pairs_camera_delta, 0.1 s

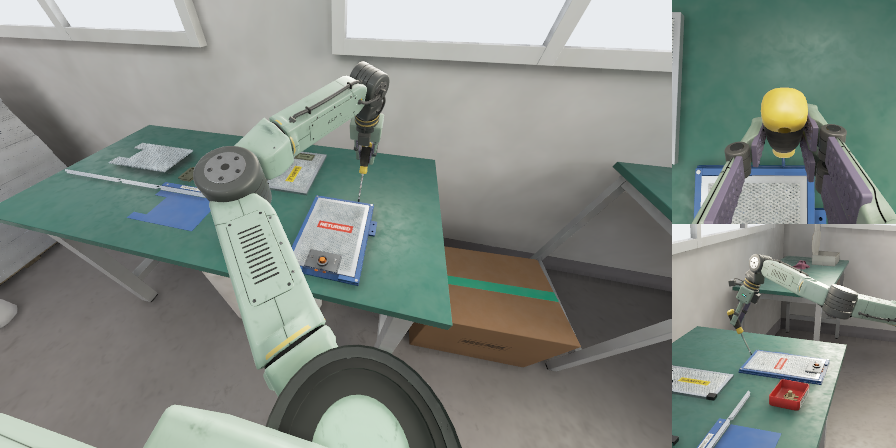R 95 -223 723, 10 34 94, 97 17 -16, 32. Base. Head 13 47. Camera 529, 0 -68 -73

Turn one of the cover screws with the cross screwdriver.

position x=-4 y=+9 z=-17 rotation rx=-6.5 ry=-1.1 rz=+1.0 grip=-6 | base forward=+0 left=+0 turn_left=+0.0
